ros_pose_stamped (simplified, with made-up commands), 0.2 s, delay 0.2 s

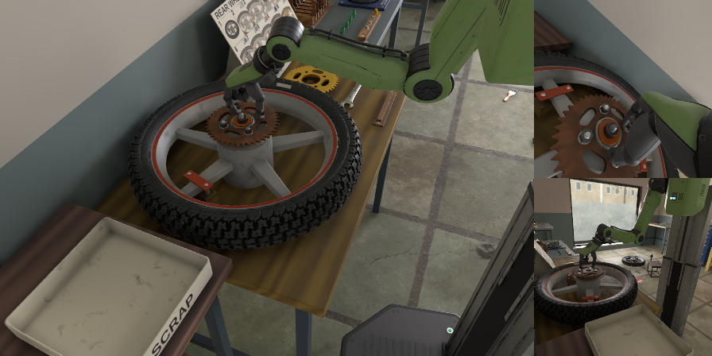R 535 -257 177, -1 -8 -100, 98 -20 0, 29, tips 20 17 124, 16 80 125, 6 43 74, -10 40 66. Base. Camera 273 549 777, 19 -69 -70, -98 -21 -6
pose: {position: {x: 0.5347, y: -0.2569, z: 0.1774}, orientation: {x: 0.775, y: 0.631, z: -0.029, w: 0.026}}
gripper: {position: 0.0294}
thumb: {thumb_x: 0.0199, thumb_y: 0.0173, thumb_z: 0.1244}
index: {index_x: 0.0159, index_y: 0.0801, index_z: 0.1254}
middle: {middle_x: 0.0064, middle_y: 0.0433, middle_z: 0.0739}
ring: {ring_x: -0.0099, ring_y: 0.0404, ring_z: 0.0658}
base: {forward: 0.0000, left: 0.0000, turn_left: 0.000}

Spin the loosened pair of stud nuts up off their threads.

pose: {position: {x: 0.5256, y: -0.2726, z: 0.1761}, orientation: {x: 0.775, y: 0.630, z: -0.042, w: 0.034}}
gripper: {position: 0.0337}
thumb: {thumb_x: 0.0157, thumb_y: 0.0121, thumb_z: 0.1248}
index: {index_x: 0.0148, index_y: 0.0779, index_z: 0.1254}
middle: {middle_x: 0.0064, middle_y: 0.0434, middle_z: 0.0737}
ring: {ring_x: -0.0099, ring_y: 0.0404, ring_z: 0.0659}
base: {forward: 0.0001, left: 0.0000, turn_left: 0.000}
